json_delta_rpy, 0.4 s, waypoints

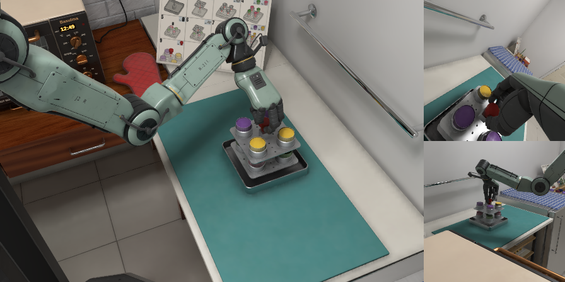R 601 241 981, 0 0 -100, 43 -90 0, 29, tips 17 30 148, 32 78 150, 8 79 150, -13 52 67. Camera 385 -657 1866, 5 69 -72, 99 -13 -6

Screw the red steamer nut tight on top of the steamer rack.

{"arm": {"position": {"x": -0.4, "y": 1.7, "z": -0.2}, "rotation": {"roll": -0.1, "pitch": 0.1, "yaw": 18.8}, "grip": 0.30, "thumb": {"thumb_x": 0.9, "thumb_y": -4.1, "thumb_z": 0.0}, "index": {"index_x": 0.0, "index_y": 5.0, "index_z": 0.0}, "middle": {"middle_x": -0.1, "middle_y": 3.9, "middle_z": 0.0}, "ring": {"ring_x": 0.0, "ring_y": 0.0, "ring_z": -0.1}}}
